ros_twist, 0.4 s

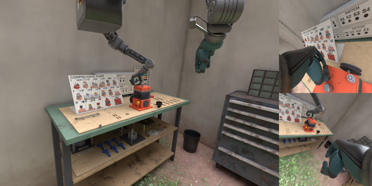R 295 -379 382, 0 1 -100, 65 76 0, 7, tips 17 31 106, 18 62 107, 7 44 74, -10 40 66. L 372 285 199, -1 0 -100, 88 -48 -1, 5, tips 18 -32 107, 18 -59 108, 7 -45 63, -10 -44 55. Base. Camera -175 -735 425, 49 84 -24, 87 -49 6

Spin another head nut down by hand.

right_twist: {linear: {x: 0.000, y: 0.000, z: 0.000}, angular: {x: 0.00, y: 0.00, z: 0.00}}
right_gripper: {position: 0.006}
right_thumb: {thumb_x: 0.000, thumb_y: 0.000, thumb_z: 0.000}
right_index: {index_x: 0.000, index_y: 0.000, index_z: 0.000}
right_middle: {middle_x: 0.000, middle_y: 0.000, middle_z: 0.000}
right_ring: {ring_x: 0.000, ring_y: 0.000, ring_z: 0.000}
left_twist: {linear: {x: 0.000, y: -0.003, z: 0.000}, angular: {x: -0.01, y: -0.02, z: 0.52}}
left_gripper: {position: 0.007}
left_thumb: {thumb_x: 0.000, thumb_y: 0.000, thumb_z: -0.003}
left_index: {index_x: 0.000, index_y: 0.000, index_z: 0.000}
left_middle: {middle_x: 0.000, middle_y: 0.000, middle_z: 0.003}
left_ring: {ring_x: 0.000, ring_y: 0.003, ring_z: 0.002}
cmd_vel: {linear: {x: 0.000, y: 0.000}, angular: {z: 0.000}}
